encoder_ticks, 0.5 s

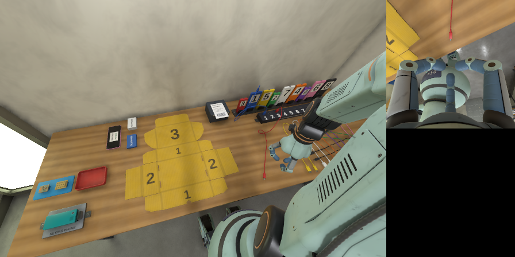R joints 44 6 136 5 42 102, 180 -202 952, -15 9 -98, -86 -50 9, 21, tips 0 -19 132, 16 9 132, -16 9 133. Torso joints 270. Base. Camera 43 193 1509, 56 -14 -82, -24 -97 0
2551,2120,3593,2104,2524,3206,21,0,-19,132,16,9,132,-16,9,133,270,0,0,2048

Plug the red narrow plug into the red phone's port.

2546,2201,3610,2126,2430,3192,21,0,-19,132,16,9,132,-16,9,133,270,0,0,2048
